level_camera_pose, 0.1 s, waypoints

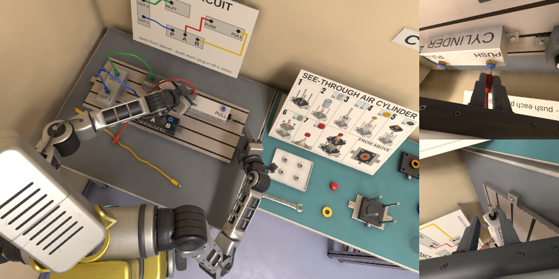R 198 1108 371, -10 45 89, -17 87 -46, 33. L 5 1083 515, 54 69 48, -66 -1 75, 12. Base. Camera 1182, 6 95 30, 100 -6 0
R549777343490545589483587454033 L501771379554569548434499575012 B500500500

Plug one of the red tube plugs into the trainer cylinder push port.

R550777343 L501773379555569548434500576000
